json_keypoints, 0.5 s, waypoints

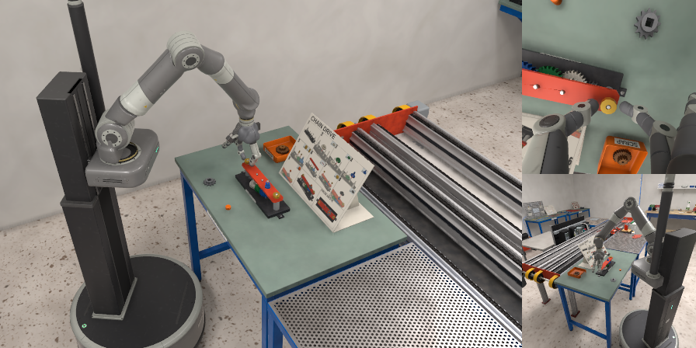R 495 259 100, 1 0 -100, -69 73 0, 35, tips 0 -30 176, 30 125 157, 0 28 178, -30 125 157. Base. Camera 704 -1501 1352, -7 80 -60, 100 9 0
{"arm": {"points": [494.1, 258.6, 220.0, 513.4, 239.0, 100.0, 476.0, 278.7, 99.9], "thumb": [0.0, -29.6, 175.7], "index": [30.3, 124.7, 157.0], "middle": [0.0, 28.3, 177.7], "ring": [-30.3, 124.6, 156.9]}, "base": [0.0, 0.0, 0.000]}

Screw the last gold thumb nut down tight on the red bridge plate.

{"arm": {"points": [494.6, 257.6, 219.0, 519.6, 264.4, 99.0, 469.7, 251.2, 99.0], "thumb": [0.0, -26.6, 175.7], "index": [30.3, 124.0, 157.2], "middle": [0.0, 26.2, 177.7], "ring": [-30.3, 124.0, 157.5]}}
